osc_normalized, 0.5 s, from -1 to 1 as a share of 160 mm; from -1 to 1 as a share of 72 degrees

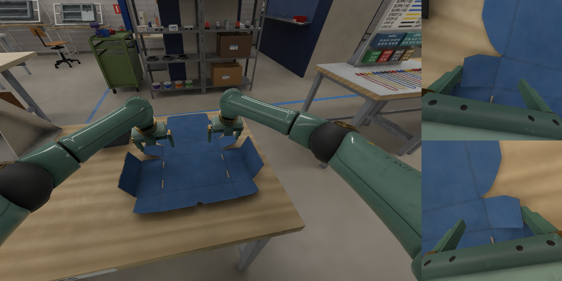R 657 -161 893, 26 3 -97, -1 -100 -4, 110. L 656 113 893, 25 -4 -97, 0 -100 4, 109. Base. Head -11 42. Camera 160 -15 1347, 73 -13 -67, -18 -98 0

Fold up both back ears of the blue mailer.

[0.001, 0.287, 0.179, 0.194, 0.000, -0.005, 0.36, 0.001, -0.287, 0.181, -0.195, 0.001, 0.001, 0.37, 0.000, 0.000, 0.000, 0.000, 0.000]
